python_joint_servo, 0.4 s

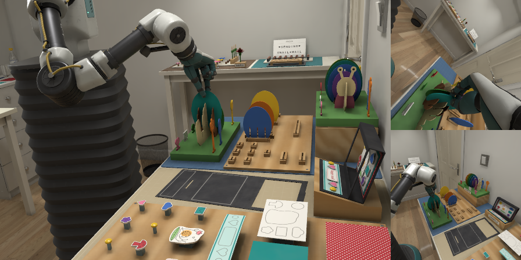R joints 7 37 118 66 -84 -52, 437 -266 150, 25 -3 -97, 31 95 5, 0, tips 15 41 124, 25 53 126, 6 54 125, -10 43 56, -22 41 51. Torso joints 456. Base. Camera 445 -1313 383, -4 95 -31, 100 1 -9
arm.servo_j([0.131, 0.650, 2.067, 1.159, -1.463, -0.910])
arm.gripper.move(0.000)
arm.move_thumb(0.015, 0.041, 0.124)
arm.move_index(0.025, 0.053, 0.126)
arm.move_middle(0.006, 0.054, 0.125)
arm.move_ring(-0.010, 0.043, 0.056)
arm.move_little(-0.022, 0.041, 0.051)
torso.move(0.456)
base.move(0.000, 0.000, 0.000)

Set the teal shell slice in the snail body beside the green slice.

arm.servo_j([0.125, 0.639, 2.056, 1.150, -1.461, -0.925])
arm.move_thumb(0.016, 0.047, 0.123)
arm.move_index(0.024, 0.050, 0.125)
arm.move_middle(0.006, 0.052, 0.124)
arm.move_ring(-0.011, 0.043, 0.056)
arm.move_little(-0.021, 0.041, 0.052)
